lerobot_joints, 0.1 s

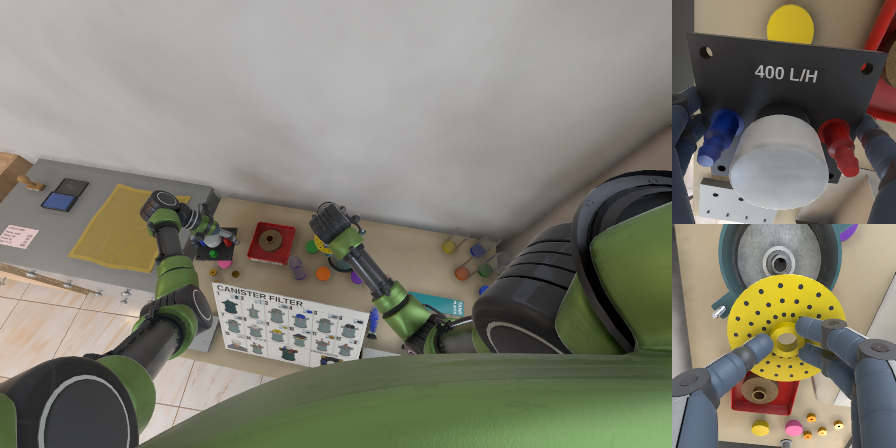R joints -26 -7 112 -23 -72 -143, 451 -86 190, 0 0 -100, -99 17 0, 18, tips 0 -17 145, 12 17 146, -12 18 146. L joints 15 23 61 35 -104 62, 563 286 111, 0 0 -100, -26 -97 0, 113, tips 0 64 146, 12 -66 147, -12 -66 147. Torso joints 759. Base. Head -14 63. Camera 96 -14 984, 44 -11 -89, -25 -97 0
{"right_j1.pos": -26.0, "right_j2.pos": -7.1, "right_j3.pos": 111.8, "right_j4.pos": -23.4, "right_j5.pos": -71.8, "right_j6.pos": -143.3, "right_grip.pos": 14, "right_thumb_x.pos": 0.0, "right_thumb_y.pos": -17.1, "right_thumb_z.pos": 144.8, "right_index_x.pos": 11.5, "right_index_y.pos": 17.2, "right_index_z.pos": 146.4, "right_middle_x.pos": -11.5, "right_middle_y.pos": 18.0, "right_middle_z.pos": 146.3, "left_j1.pos": 14.8, "left_j2.pos": 22.6, "left_j3.pos": 61.4, "left_j4.pos": 34.8, "left_j5.pos": -103.7, "left_j6.pos": 62.5, "left_grip.pos": 90, "left_thumb_x.pos": 0.0, "left_thumb_y.pos": 63.9, "left_thumb_z.pos": 145.9, "left_index_x.pos": 11.5, "left_index_y.pos": -66.3, "left_index_z.pos": 146.9, "left_middle_x.pos": -11.5, "left_middle_y.pos": -66.3, "left_middle_z.pos": 146.6, "t1.pos": 758.5, "forward.pos": 0.0, "left.pos": 0.0, "turn_left.pos": 0.0, "pan.pos": -14.4, "tilt.pos": 62.9}

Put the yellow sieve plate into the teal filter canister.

{"right_j1.pos": -20.7, "right_j2.pos": -9.6, "right_j3.pos": 113.5, "right_j4.pos": -20.5, "right_j5.pos": -69.8, "right_j6.pos": -148.3, "right_grip.pos": 2, "right_thumb_x.pos": 0.0, "right_thumb_y.pos": -8.7, "right_thumb_z.pos": 142.0, "right_index_x.pos": 11.5, "right_index_y.pos": 11.0, "right_index_z.pos": 144.3, "right_middle_x.pos": -11.5, "right_middle_y.pos": 9.7, "right_middle_z.pos": 143.6, "left_j1.pos": 14.8, "left_j2.pos": 22.5, "left_j3.pos": 61.8, "left_j4.pos": 34.9, "left_j5.pos": -103.9, "left_j6.pos": 62.7, "left_grip.pos": 78, "left_thumb_x.pos": 0.0, "left_thumb_y.pos": 18.1, "left_thumb_z.pos": 144.9, "left_index_x.pos": 11.5, "left_index_y.pos": -31.1, "left_index_z.pos": 149.0, "left_middle_x.pos": -11.5, "left_middle_y.pos": -31.1, "left_middle_z.pos": 148.7, "t1.pos": 758.7, "forward.pos": 0.0, "left.pos": -0.1, "turn_left.pos": 0.0, "pan.pos": -14.3, "tilt.pos": 62.9}
